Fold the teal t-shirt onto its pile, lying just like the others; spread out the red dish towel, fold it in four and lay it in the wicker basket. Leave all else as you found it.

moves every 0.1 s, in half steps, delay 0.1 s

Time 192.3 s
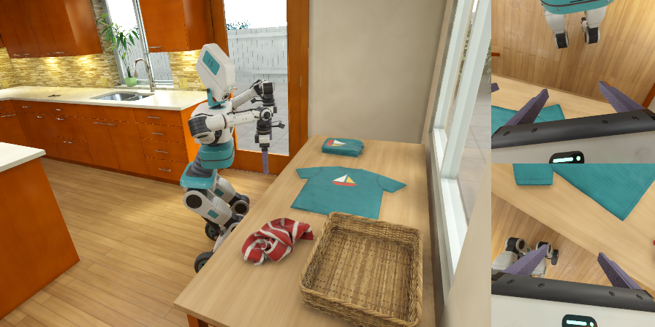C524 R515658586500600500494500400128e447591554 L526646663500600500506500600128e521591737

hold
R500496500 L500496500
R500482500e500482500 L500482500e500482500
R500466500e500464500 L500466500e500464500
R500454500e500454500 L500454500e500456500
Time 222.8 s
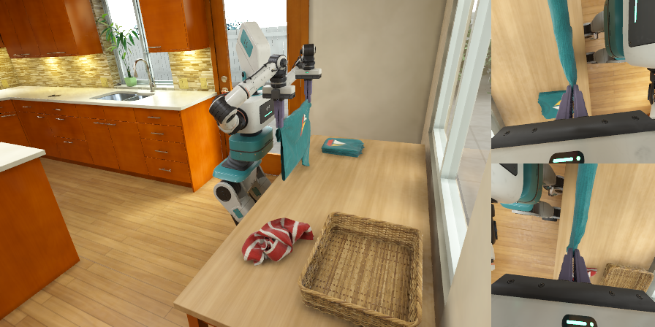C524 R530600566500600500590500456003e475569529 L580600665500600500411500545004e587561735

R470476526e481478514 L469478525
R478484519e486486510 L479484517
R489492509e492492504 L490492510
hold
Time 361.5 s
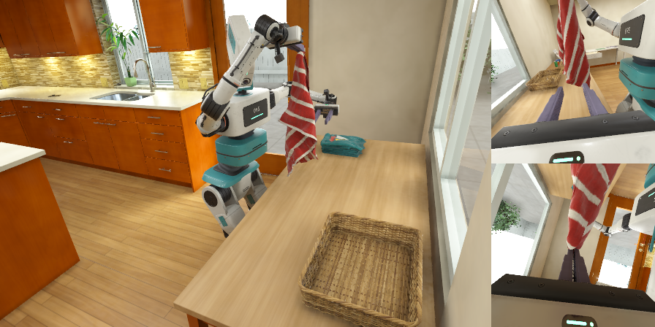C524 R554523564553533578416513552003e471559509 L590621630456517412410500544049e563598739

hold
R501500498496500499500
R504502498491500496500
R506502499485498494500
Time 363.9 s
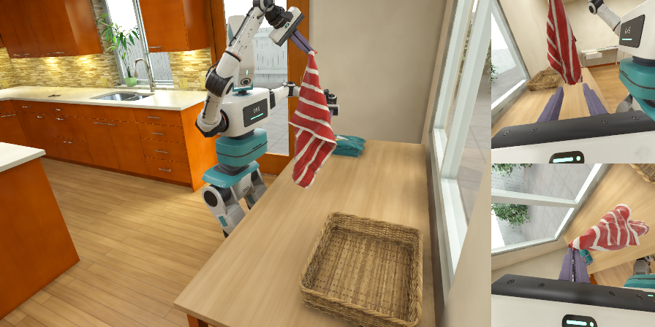C524 R564528558567568529432572490003e475542524 L590621630456517412410500544049e563598739

R509504497471492493500
R508504496472490498500
R507502497472488503500
R509502497473488504500
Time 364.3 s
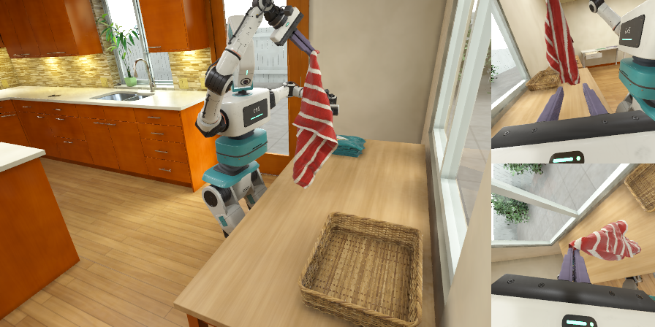C524 R565529557570569518437571470003e475540526 L590621630456518412410500544049e563598739

R508504496473488504500
R506502495472486503500
R508502496472486503500
R508502496472486503500
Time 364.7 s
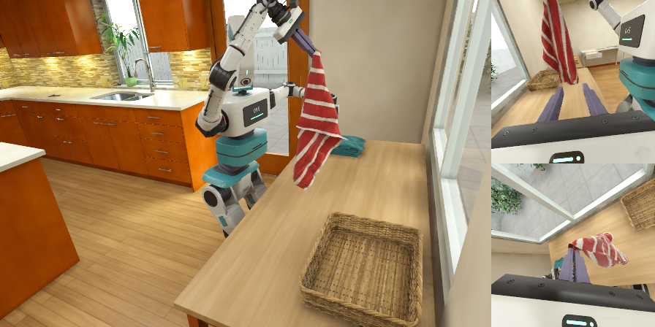C524 R567529556566574510439562450003e479538531 L590621630456518412410500544049e563598739

R507502497472486505500
R507502497472488505500
R509502497472488503500e504488522
R508502496472486503500e502490518
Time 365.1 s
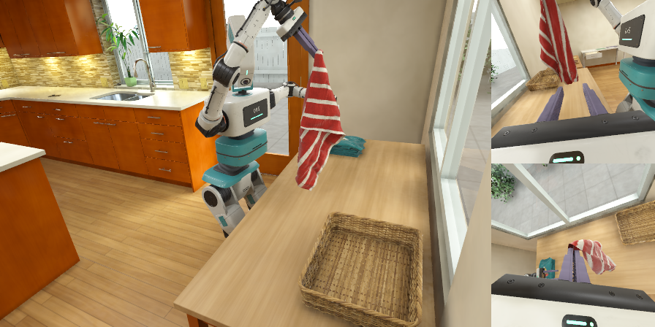C524 R569530555563577501444547432003e482535536 L590621630456518412410500544049e563598739

R505500496472486503500e503492517
R507502497472486503500
R507502497473488504500
R507502497473488504500
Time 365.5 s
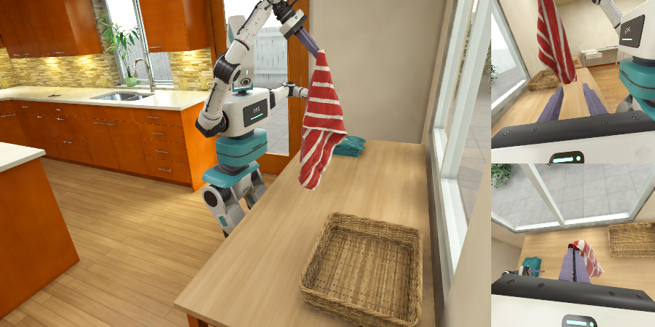C524 R570530555563577491451530418003e482534540 L590621630456517412410500544049e563598739

R508500496472486503500
R508500496472486503500
R505502496472486503500
R506502499472486505500
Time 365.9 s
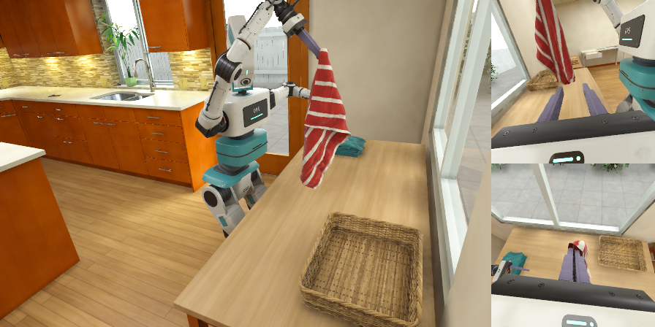C524 R572530554562576481459511409003e483533542 L590621630456517412410500544049e563598739

R507500497473488504500
R507500497476488503500
R503500495479490503500
R502500497483492500500
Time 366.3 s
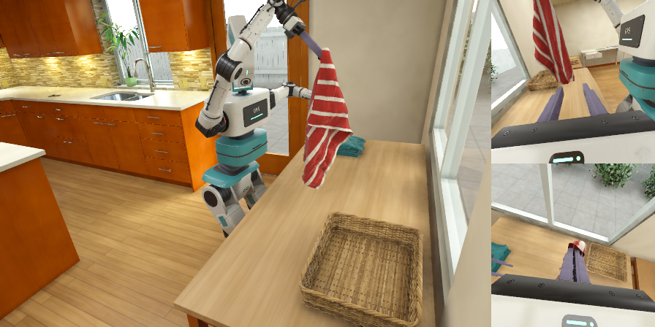C524 R573531553563573472469491405003e484532544 L590621630456517412410500544049e563598739

R503500499487494501500
hold
hold
hold
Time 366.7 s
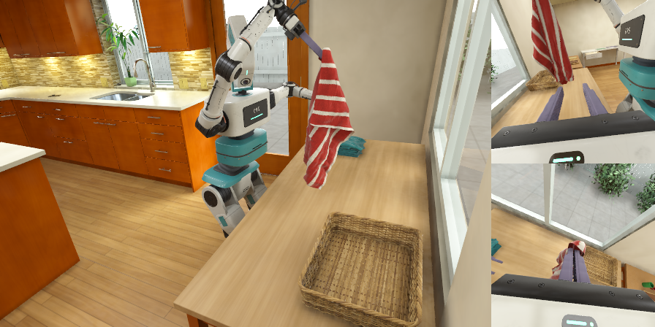C524 R574531553563571468473482405003e484532544 L590621630456517412410500544049e563598739

hold
hold
hold
hold
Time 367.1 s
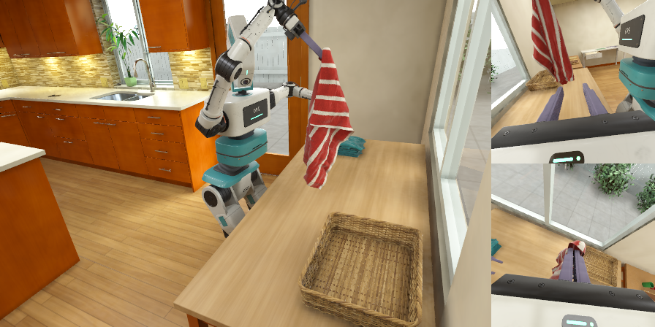C524 R574531553563571468473482405003e484532544 L590621630456517412410500544049e563598739

hold
hold
hold
hold
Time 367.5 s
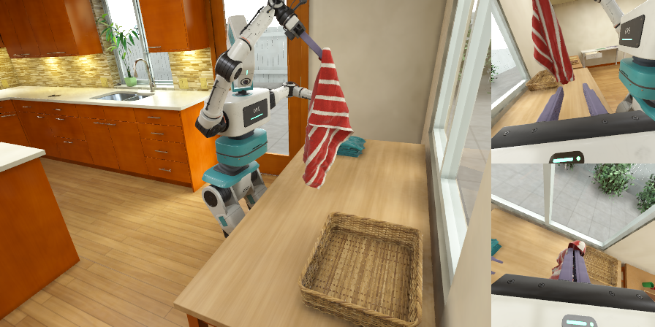C524 R574531553563571468473482405003e484532544 L590621630456517412410500544049e563598739

hold
hold
hold
hold
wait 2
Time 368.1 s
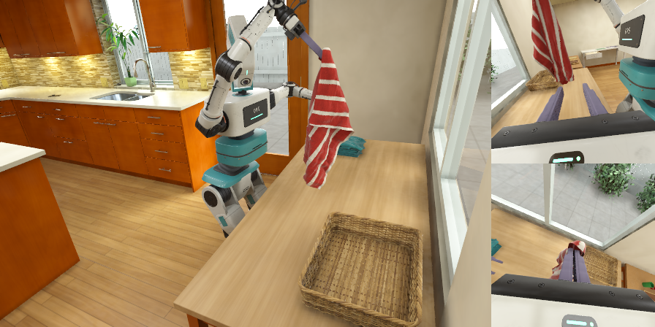C524 R574531553563571468473482405003e484532544 L590621630456517412410500544049e563598739

hold
hold
L503504492500502500500
L505508482500504500500
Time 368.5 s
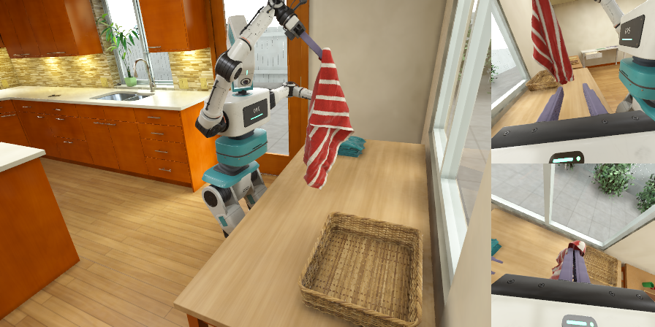C524 R574531553563571468473482405003e484532544 L590621630456517412410500544049e563598739

L510514468500506500500
L514520459500508500500
L516524451500510500500
L517526446500510500500
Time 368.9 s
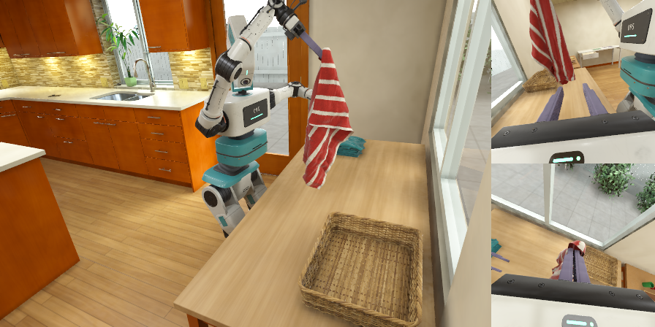C524 R574531553563571468473482405003e484532544 L592624623451517414413500550049e571597734

L518526442500510500500
L519528443500512500497e561496435
L519526443500512500500e555496429
L519526443500510500500e548502429
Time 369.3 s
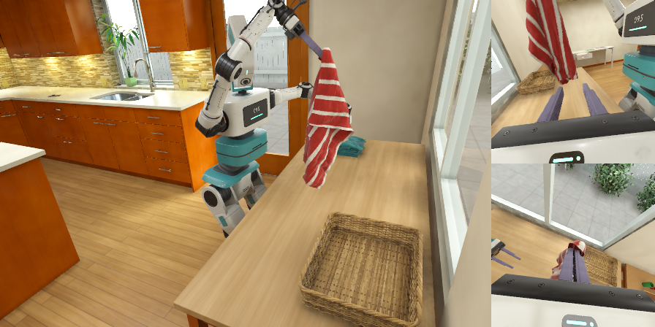C524 R574531553563571468473482406003e484532544 L597630610443517419418500558048e585597720

L518528442500510500500e543506425
L518526442500510500500
L518528442501510498500
L519526443500510500500
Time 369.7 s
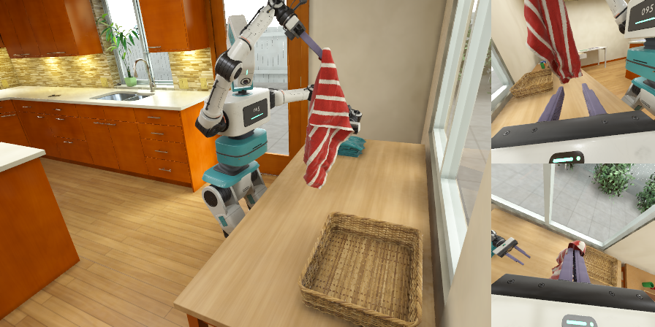C524 R574531553563571468473482406003e484532543 L601636598437517425423500564046e595598703

L518524449500510500500
L515520457500508500500
L511516466500504500500
L507512476501502498500
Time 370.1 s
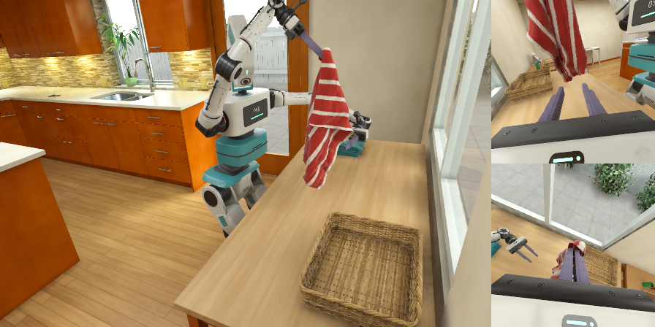C524 R574531553563571468473482406003e484532543 L604641587431517429428500570046e601602686

hold
L502500497500500500500
hold
L500500500
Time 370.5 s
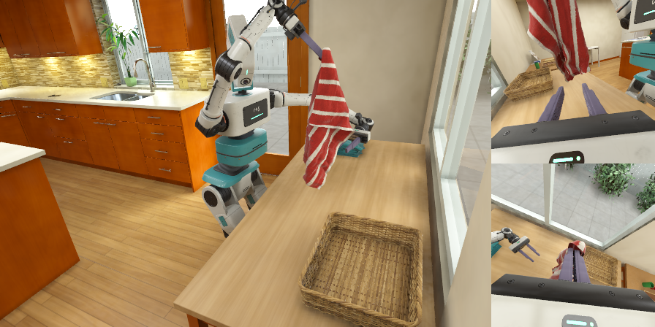C524 R574531553563571468473482405003e484532543 L605642585431517430429500570046e601604681

hold
R500500500500498500500
R500500500500496500500 L499500502
R500500500500494500500
R500500500500490500500 L496498502
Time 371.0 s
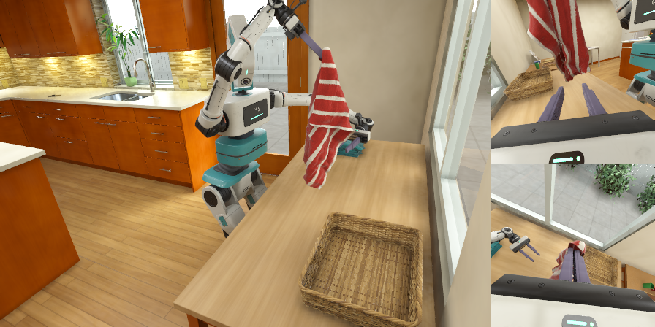C524 R574531553564571469474482405003e483532543 L605642585431517430429500570046e601604681

R500500500500486500500 L495498504
R498500499500484500500e488506482 L495498504
R500500500500482500500 L497498505500498500497
R500498500500480500500 L497498505
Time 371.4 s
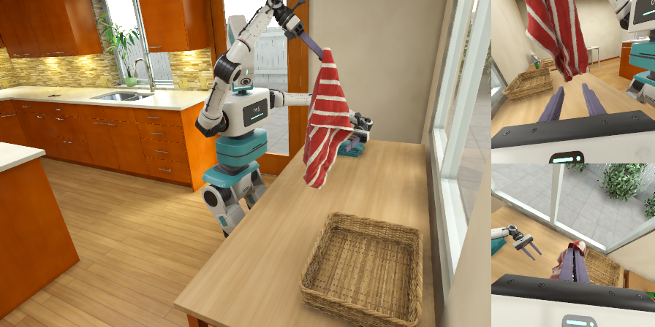C524 R574531553566571476483482403003e482534540 L604642586431517430429500570046e601603683

R499500502500480500500 L495498504
R500500500500482500500 L495500504
R500500500500482500500 L495498504500498500500
R500500500500480500500 L496498507
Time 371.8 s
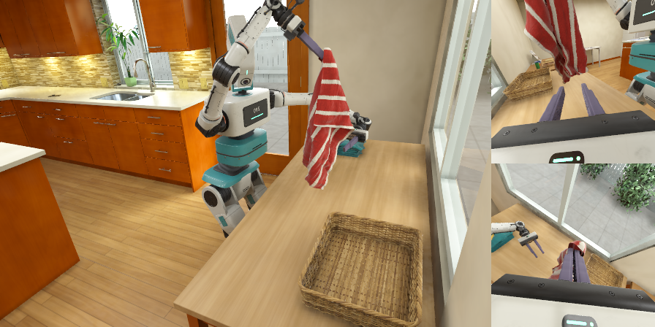C524 R574531553569571485497482402003e481536535 L603641587431517429428500570043e601603685

R500500500500480500500 L496498507
R500498500500480500500 L495500504
R500500500500480500500 L495498504
R500500500500482500500 L495498504500498500500e500488507
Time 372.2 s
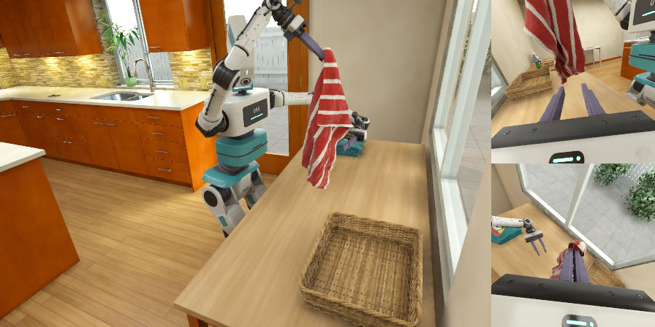C524 R574531553570571496512482402003e481538532 L602641588432517429427500569043e600602688

R500500500500482500500 L495498504e499488509
R500500500500480500500 L495498504e497498512
R500500500500480500500 L496500507e497502512
R500500500500482500500e500506493 L497498505500498500500e498498511
